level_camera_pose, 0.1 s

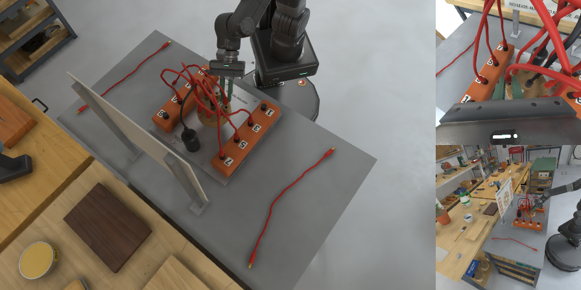R -52 817 555, -11 71 -70, -99 0 16, 13. Base. Camera 981, -9 90 42, 100 10 0
R487704389489571430401500516013 B500500500

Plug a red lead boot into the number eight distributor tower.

R487705389489571430401500516000
